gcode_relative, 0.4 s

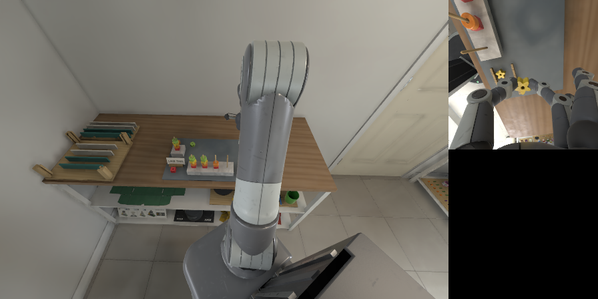R 465 -306 158, 1 0 -100, 65 -76 1, 16, tips 0 -22 176, 30 103 173, 0 18 178, -30 103 173. Base. Head -33 49. Camera 5 114 789, 55 -36 -75, -55 -84 0

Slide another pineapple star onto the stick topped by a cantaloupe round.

G91 G1 X2.3 Y89.2 Z22.0 A-0.2 B0.1 C7.5 S1.4
M100 (index) 0.0 -4.2 1.7
M100 (middle) 0.0 -1.4 -0.1
M100 (ring) 0.0 -5.2 2.0
